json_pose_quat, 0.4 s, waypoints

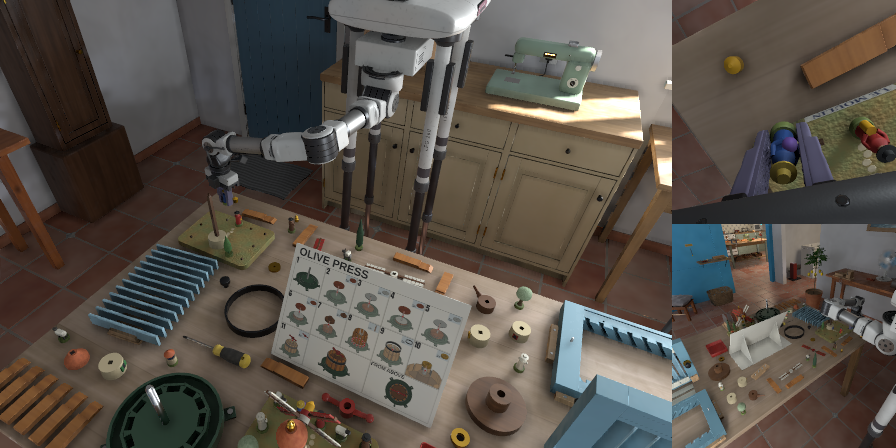R 622 -389 68, 0 0 -100, 18 98 -1, 25. Base. Camera 1531 464 972, -69 -33 -64, -44 90 2
{"arm": {"position": [0.622, -0.389, 0.068], "rotation": [0.001, -0.091, -0.996, 0.002], "gripper": 0.025}, "base": [0.000, 0.000, 0.000]}

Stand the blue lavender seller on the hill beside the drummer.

{"arm": {"position": [0.656, -0.366, 0.078], "rotation": [0.003, 0.217, -0.976, 0.000], "gripper": 0.020}}
